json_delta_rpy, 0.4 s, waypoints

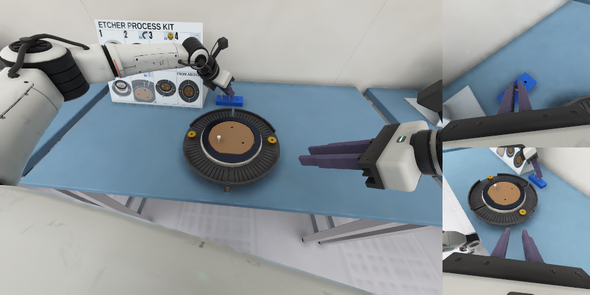R 397 -139 114, 37 53 -77, 82 -57 0, 33. L 710 133 50, 57 -29 -77, -44 -90 0, 9. Camera 142 19 414, 59 16 -79, 26 -97 0

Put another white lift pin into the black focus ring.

{"right": {"position": {"x": 0.0, "y": 0.1, "z": 0.1}}, "left": {"position": {"x": -8.4, "y": -2.1, "z": 44.5}, "rotation": {"roll": 0.0, "pitch": 0.0, "yaw": 0.3}, "grip": 0.00}}
